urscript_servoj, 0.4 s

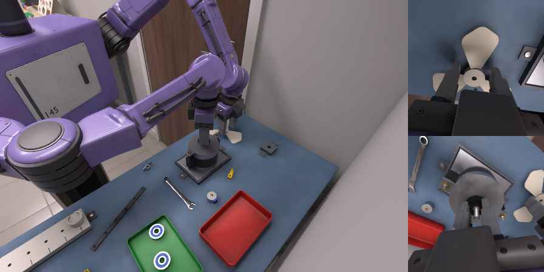R joints 88 -6 94 70 49 115 17, 464 131 113, -1 0 -100, -35 94 0, 20. L joints 137 26 9 106 -31 -45 14, 486 300 27, 0 0 -100, -37 -93 0, 49. Torso joints 716. Base. Camera 646 -289 544, -29 67 -68, 91 41 1
servoj([1.5346, -0.1089, 1.6438, 1.2168, 0.8566, 1.9997, 0.3031]) # right
rq_move(200) # right
servoj([2.3921, 0.4623, 0.1514, 1.8441, -0.5370, -0.7911, 0.2374]) # left
rq_move(122) # left
set_torso([0.716])
set_base([0.000, 0.000, 0.0000])

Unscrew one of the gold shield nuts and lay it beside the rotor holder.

servoj([1.6657, -0.0967, 1.6804, 1.2177, 0.9160, 2.0987, 0.2148]) # right
rq_move(255) # right
servoj([2.4540, 0.6329, 0.3311, 1.8748, -0.6602, -1.0602, -0.3424]) # left
set_base([0.000, 0.000, 0.0004])
